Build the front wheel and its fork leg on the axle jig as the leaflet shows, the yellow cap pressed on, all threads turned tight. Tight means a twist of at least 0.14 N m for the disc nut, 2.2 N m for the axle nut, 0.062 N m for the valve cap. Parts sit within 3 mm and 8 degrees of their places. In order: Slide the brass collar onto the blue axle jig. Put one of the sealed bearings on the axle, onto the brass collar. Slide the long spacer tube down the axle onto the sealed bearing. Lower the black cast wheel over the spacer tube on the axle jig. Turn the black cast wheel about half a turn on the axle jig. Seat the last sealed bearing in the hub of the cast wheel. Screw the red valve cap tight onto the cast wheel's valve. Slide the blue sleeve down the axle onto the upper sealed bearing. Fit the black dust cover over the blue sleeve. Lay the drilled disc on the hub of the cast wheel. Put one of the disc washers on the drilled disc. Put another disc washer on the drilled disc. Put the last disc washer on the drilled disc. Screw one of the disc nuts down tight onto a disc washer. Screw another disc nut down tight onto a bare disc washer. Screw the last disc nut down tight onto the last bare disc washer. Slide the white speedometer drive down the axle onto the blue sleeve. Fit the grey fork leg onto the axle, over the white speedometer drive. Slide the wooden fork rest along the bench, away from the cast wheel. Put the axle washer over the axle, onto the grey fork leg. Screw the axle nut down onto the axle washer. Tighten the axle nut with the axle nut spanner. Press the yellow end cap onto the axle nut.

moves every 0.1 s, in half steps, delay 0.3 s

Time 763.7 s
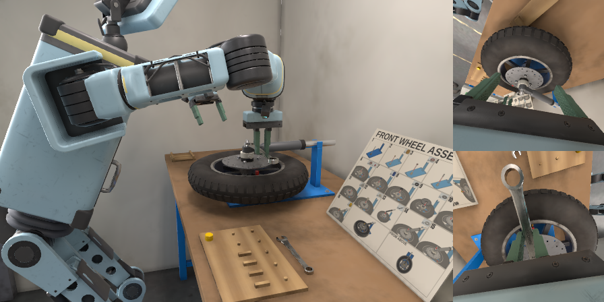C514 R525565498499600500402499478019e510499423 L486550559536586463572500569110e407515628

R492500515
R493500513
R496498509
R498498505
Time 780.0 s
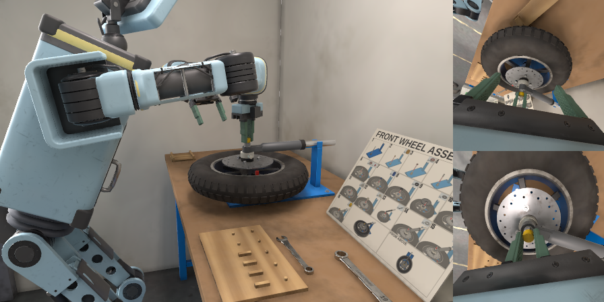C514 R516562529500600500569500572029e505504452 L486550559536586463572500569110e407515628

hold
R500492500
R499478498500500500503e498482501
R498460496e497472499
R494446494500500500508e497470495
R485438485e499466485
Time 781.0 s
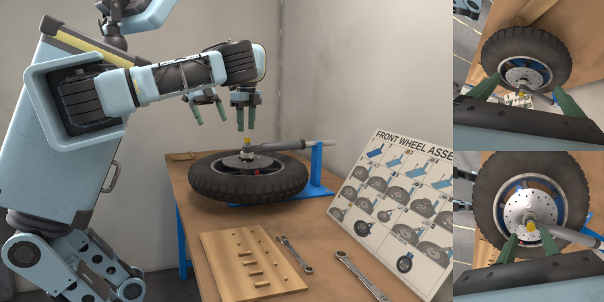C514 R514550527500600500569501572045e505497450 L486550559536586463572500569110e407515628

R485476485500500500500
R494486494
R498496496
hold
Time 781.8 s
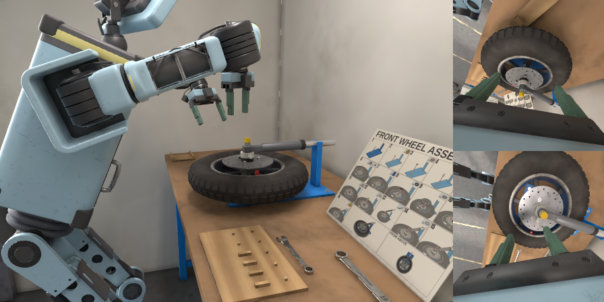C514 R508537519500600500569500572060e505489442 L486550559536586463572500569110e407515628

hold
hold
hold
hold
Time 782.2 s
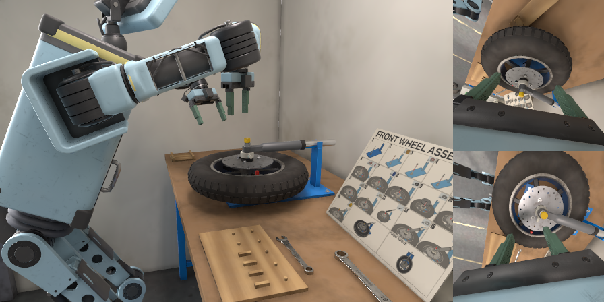C514 R508537519500600500569501572060e505489442 L486550559536586463572500569110e407515628

hold
hold
hold
hold
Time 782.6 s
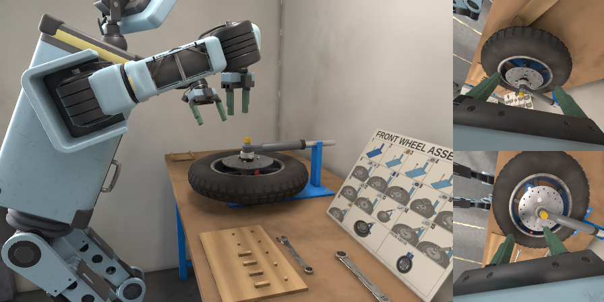C514 R508537519500600500569501572060e505489442 L486550559536586463572500569110e407515628

done
